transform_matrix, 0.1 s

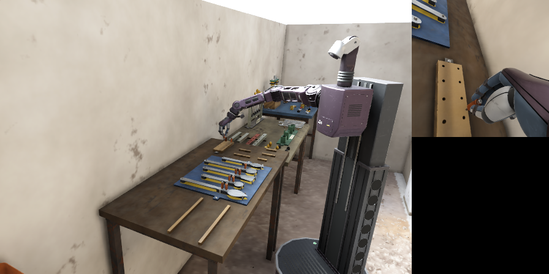R 454 -539 903, 0 0 -100, 98 19 0, 3, tips 13 32 104, 20 49 105, 4 46 105, -8 33 50, -18 33 45. Base. Camera 922 1104 1462, -20 -93 -32, -98 20 1
matrix: -0.187 0.982 -0.003 0.454 0.982 0.187 -0.003 -0.539 -0.003 -0.004 -1.000 0.903; gripper: 0.003; thumb: 0.013 0.032 0.104; index: 0.020 0.049 0.105; middle: 0.004 0.046 0.105; ring: -0.008 0.033 0.050; little: -0.018 0.033 0.045
base: 0.000 0.000 0.000

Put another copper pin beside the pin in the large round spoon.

matrix: -0.188 0.982 -0.004 0.456 0.982 0.188 -0.001 -0.488 -0.001 -0.004 -1.000 0.914; gripper: 0.000; thumb: 0.014 0.042 0.100; index: 0.018 0.042 0.102; middle: 0.005 0.042 0.103; ring: -0.008 0.033 0.049; little: -0.017 0.033 0.044
